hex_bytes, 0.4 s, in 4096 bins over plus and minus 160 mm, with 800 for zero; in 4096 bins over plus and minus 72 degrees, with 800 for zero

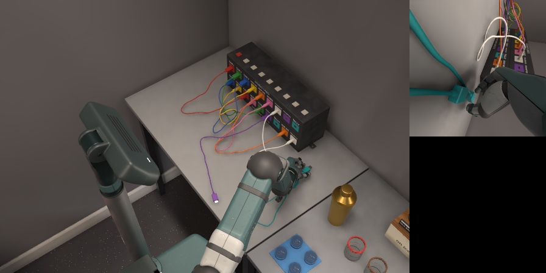R 312 1479 986, 78 57 23, -29 0 96, 18, tips 15 24 124, 15 70 125, 6 44 74. Base. Camera 1497, -5 78 62, 100 6 0

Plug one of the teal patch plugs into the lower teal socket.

82A80081F7FF8047FEE7F80285C7FC80279E801800800800800800800
